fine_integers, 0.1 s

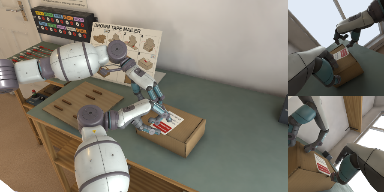R 600 -178 116, 39 -59 -71, 61 -41 68, 23, tips 22 28 153, 22 88 155, 9 54 93. L 701 -62 91, 1 -22 -98, 6 97 -22, 30, tips 21 -32 153, 30 -83 154, 6 -83 155. Base. Camera 56 -500 710, 66 47 -59, 54 -84 -6
60032,-17819,11552,21391,10047,1495,2259,2197,2822,15281,2214,8817,15476,872,5426,9315,70115,-6209,9104,979,31080,-3484,3042,2131,-3250,15299,2959,-8320,15436,598,-8344,15464,0,0,0

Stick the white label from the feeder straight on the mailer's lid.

59957,-18030,10952,21393,10047,1491,2296,2171,2789,15285,2210,8808,15472,868,5385,9250,69965,-6206,8575,1021,31191,-3345,3155,2148,-3237,15302,2957,-8318,15435,639,-8578,15636,-1,5,1
